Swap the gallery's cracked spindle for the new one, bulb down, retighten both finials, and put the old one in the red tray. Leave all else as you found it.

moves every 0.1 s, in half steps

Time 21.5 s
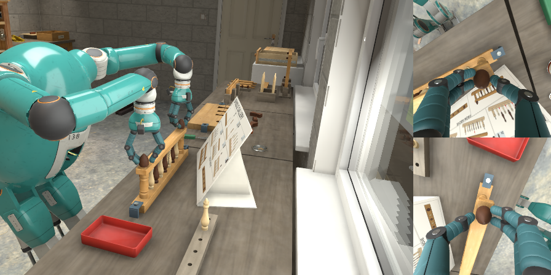C521 R458611493500600500400500492026t500479644i512522646m488522646e420563429 L479613584500600500569500572026t500523645i512480646m488479646e450553654

R498500496500618500500e498492498 L502500500500618500500e500498500
R498500498500618500500 L502500500500618500500i500499500
R498500500500618500500 L502498500500618500500
R498500500500618502500 L502500498502618500500
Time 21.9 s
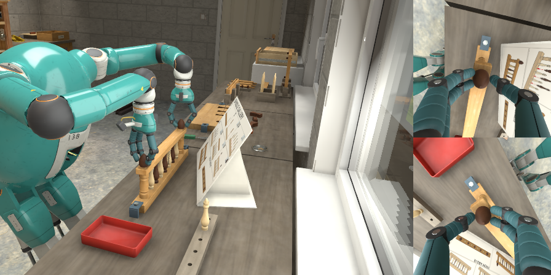C521 R458611492500600500440500580026t500479644i512523646m488522646e419562428 L479613584500600500598500480026t500522645i512479646m488479646e451554654

R498500500500618502500 L500500498502618500500
R498500500500620500500e500492500 L500500500500620500500e498498500
R498500500500620500500 L500500500500620498500
R500500500500618500500 L498498498500618498500
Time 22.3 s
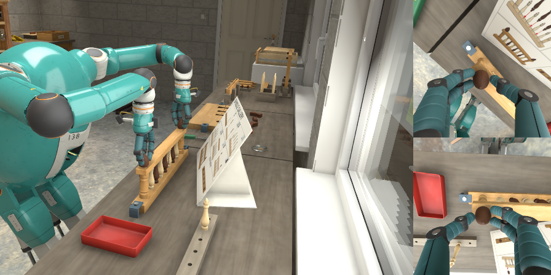C521 R457611492500600500514500599026t500478644i512523646m488522646e419561428 L479613584500600500555500417026t500522645i512479646m488479646e451554654

R500500500500618500500 L498500498500618500500
R500500500500618500500 L500500500500618500500i500499500m500499500
R498500500500618500500e500492500 L500500502500618500500e500498500
R498500502500618500500 L498500500502618500500
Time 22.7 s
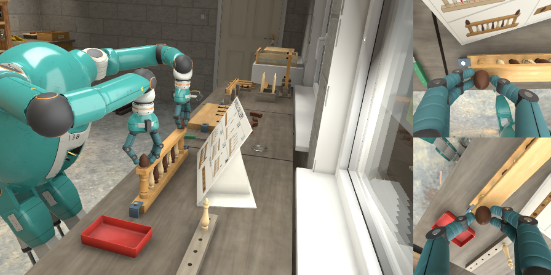C521 R457611492500600500591500542026t500478644i512523646m488522646e419561428 L479613584500600500460500408027t500522645i512478646m488478646e451555654

R500498502500618500500t500499500m500501500 L498500500502618500500i500499500
R500500502500618500500 L498500502500618500500t500501500
R500500500500618500500t500498500i500501500 L500500502500618500500i500499500m500499500
R500500500500618500500t500498501m500501501e500492500 L500500502500618500500t500502501m500499501e498498500
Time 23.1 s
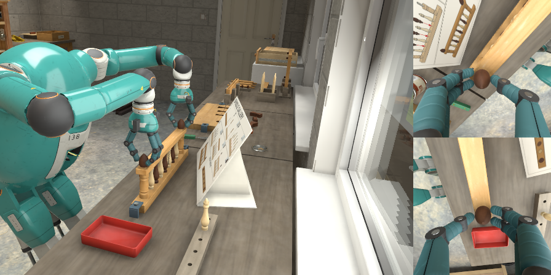C521 R457611493500600500590500456028t500477644i512523646m488523646e419561428 L479614584500600500404500474029t500523645i512478646m488478646e451556654

R502500500500620500500 L500500500500620500500
R502500502500620500500 L500500500500620500500i500499501
R500500502500618500500t500499500 L500500502502618500500m500499500
R500500500500610500500 L500500502502610500500
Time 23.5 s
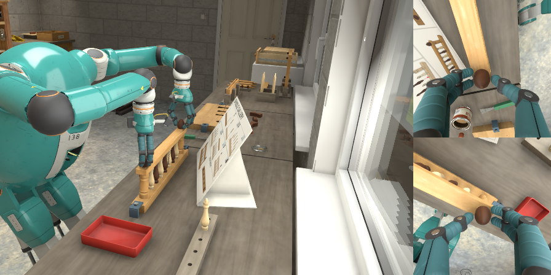C521 R457611493500600500522500402031t500475645i512523646m488523647e419560428 L479613584500600500419500558031t500525645i512476647m488477647e451556654

R500500500500568500500 L500500500500568500500
R500500500500524500500 L500500500500524500500
L500500500500504500500
hold
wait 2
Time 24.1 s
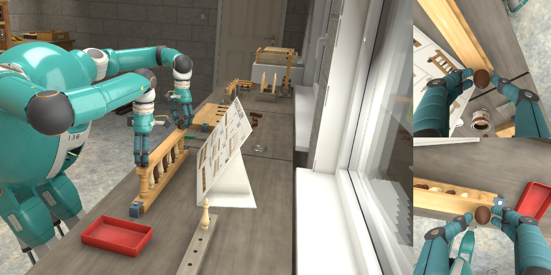C521 R457611493500600500502500400031t500475645i512523646m488523647e419560428 L479614584500600500432500573031t500525645i512476647m488476647e451557654

R500502500
hold
R500502500
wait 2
Rt500503501i500497501m500495500 Lt500496500i500505500m500504500
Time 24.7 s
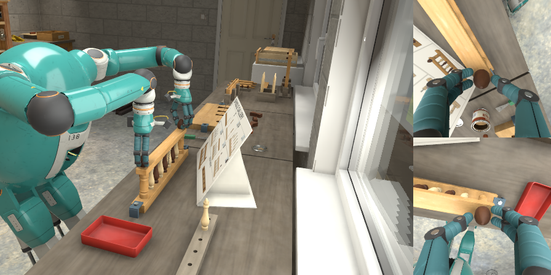C521 R457612493500600500502500400031t500475645i512523646m488523647e419560428 L479614584500600500432500573031t500524645i512476647m488476647e451557654

Rt500504501i500496501 Lt500495500i500506500m500505500
Rt500504500i500496500m500494499 Lt500495500i500506500m500505500
Rt500506500i500494500m500494500 Lt500495500i500506500m500505500
Rt500501500i500494500m500498500 Lt500501500i500501499m500505500
Rt500502500i500499500 Lt500497499i500503499m500502500
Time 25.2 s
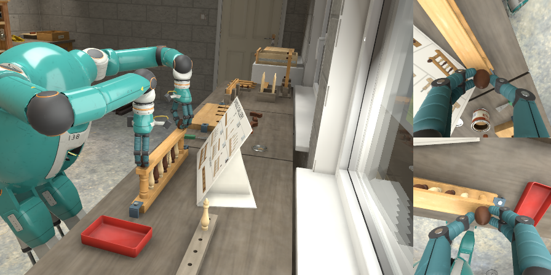C521 R457612493500600500502500400022t500479646i512519647m488518647e419560428 L479614584500600500432500573022t500520646i512482648m488481647e451557654

Rt500508497i500495498m500495498 Lt500490497i500508497m500506498
R500500500500492500500t500514494i500492496m500490496 L500500500500490500500t500486495i500510497m500507497e498494502
R500500500500450500500t500512495m500491497 L500500500500450500500m500507497e498492502
R500498500500406500500t500513496i500491497m500490497 L500498498500406500500i500510496m500508497
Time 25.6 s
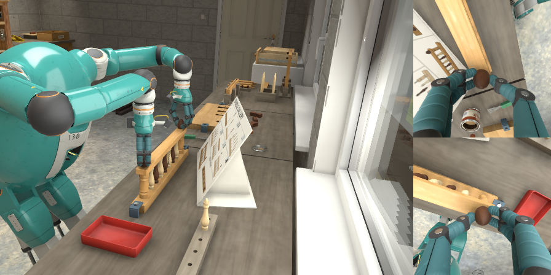C521 R457612493500600500518500402020t500481645i512518646m488517646e419560428 L479614584500600500421500561020t500519645i512482647m488482646e450556654

R500498498500386500500t500512496e500496500 L500498498500386500500i500511496
R500498498500382500500 L500498498498382500500t500487495
R498498498500382500500t500513495i500491497 L500498498498382500500
R498498498500382500500i500490497m500490496 L502498498500382500500m500509497e500492500
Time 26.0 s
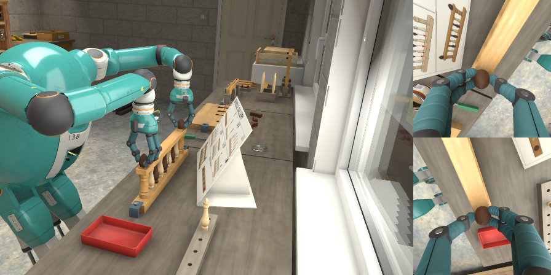C521 R457612493500600500592500460019t500481645i512518646m488517647e419560428 L478614584500600500405499469019t500519645i512483647m488483646e451556654

R500498498500380500500t500514495 L502498498500382500500
R500496498500380500500m500489496 L502498498500380500500t500485494i500512496
R500496498500382500500 L502496498500380500500t500484493i500513495m500511496
R500496498500382500500t500515494i500488496m500487496 L502496498500382500500t500483493
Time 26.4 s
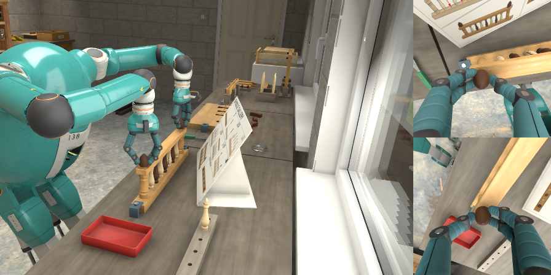C521 R457612492500600500588500547019t500481645i512518647m488517647e419561428 L479614584499600500465500406019t500519645i512483647m488483646e451555654

R500496500500382500500t500516493i500487495m500487495e500496500 L502496500500382498500i500514495e500492500
R500496500500382500500 L502496500500382498500
R500496498500380502500 L502496500498380500500
R500496500500380502500 L502496500498380500500
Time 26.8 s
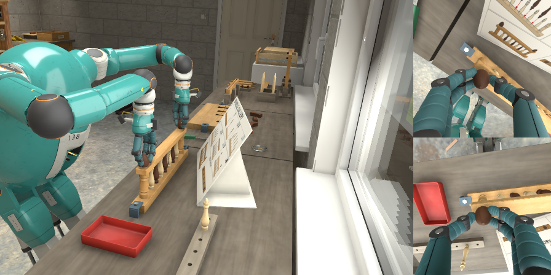C521 R457612492500600500519500598019t500481645i512518647m488517647e419562428 L479613584500600499551500414019t500518645i512483647m488483646e451555654

R500496500500382500500 L502496500500382500500
R500496500500382500500e500494500 L502496502500382500500e500490500
R500496500500382500500 L502496502500382500500
R500494500500382500500 L500496502500382500500
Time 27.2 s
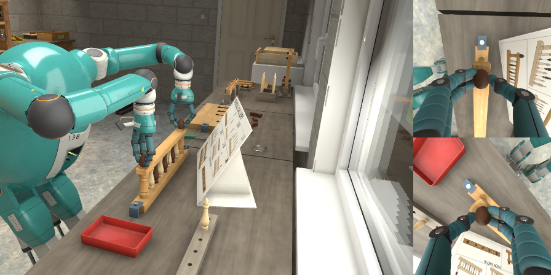C521 R458612492500600500436500577019t500481645i512518646m488517647e419562428 L479613584499600500599501485019t500518645i512483647m488482646e451554654

R498494500500382500500 L500494502500380498500
R498494500500380500500 L500494502500380498500
R498494500500380498500 L500494500498382500500e498492500
R498494500500382498500 L500494500498382500500
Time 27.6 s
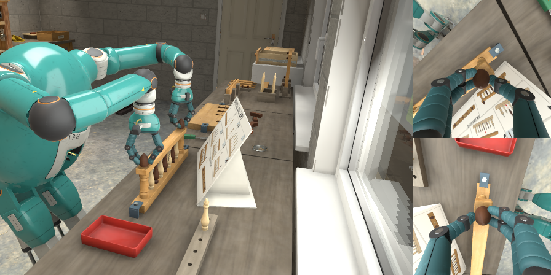C521 R458612493500600500400500509019t500481645i512518646m488517647e420563428 L479613584500600500580501559019t500518645i512483647m488483646e450553654

R500494500500382500500 L500494500500382500500
R500494500500390500500e502494502 L498494500500390500500
R500494498500430498500 L500494500500430498500
L500494500500474498500
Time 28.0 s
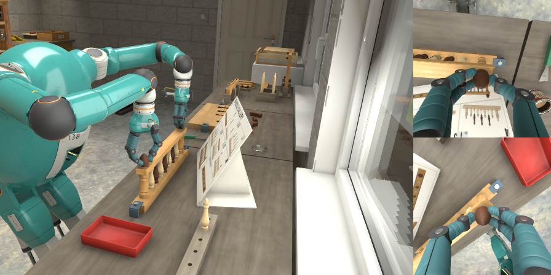C521 R458611493500600500421500438019t500481645i512518646m488517647e420563429 L479613584500600499518500598019t500518645i512482647m488483646e450553655

R500494498500496500500
hold
hold
R500500500500500500500 L500500500500500500500
hold
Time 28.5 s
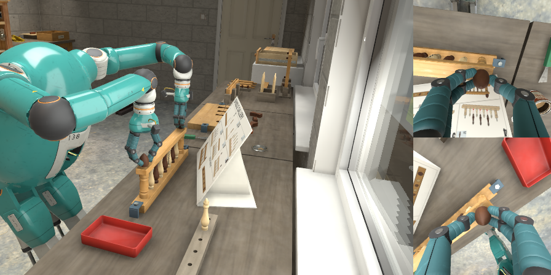C521 R458612493500600500422500437019t500481645i512518646m488517646e420563429 L479613584500600499517501598019t500518645i512483647m488483646e450553655

hold
hold
R500500500 L500500500
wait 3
Rt500515494i500489496 Lt500485494i500513495
R500496498t500507498i500495499m500494498 L500496500t500493497i500507498m500505498
R500494498500502500500t500499500i500500501m500501500 L500494500t500501500i500500501m500499500
R500494498t500499500i500502500m500502500 L500494500502502500500t500502500i500498500m500498500
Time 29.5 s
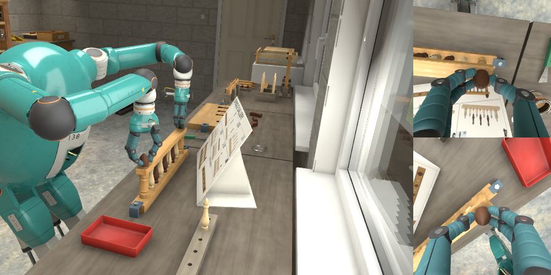C521 R457611493499600500421500438021t500480646i512518647m488518647e420563429 L479613584500600499517501598021t500519645i512482647m488482646e450553655

R500494498500510498500t500498500i500503500m500503500 L500496500502510500500t500502500i500497500m500497500
R500498500500550498500t500497499i500504499m500503499 L502498498500550500500t500503500i500497499m500497500
R500500500500594500500m500503499 L502500498500594500500t500504500i500495499m500496500
R500502500500614502500m500502500 L500500500500614500500i500496500
